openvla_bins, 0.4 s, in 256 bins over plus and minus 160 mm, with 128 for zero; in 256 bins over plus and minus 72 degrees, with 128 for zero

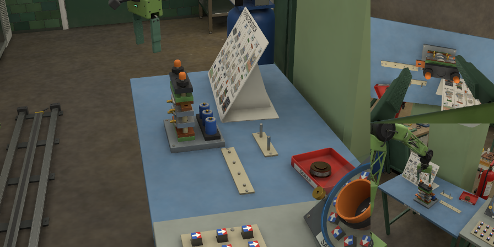R -102 -217 1430, 6 88 46, -54 -36 76, 84. Base. Camera 793, -5 -89 -46

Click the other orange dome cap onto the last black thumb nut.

114 126 124 128 128 129 205 128 128 128
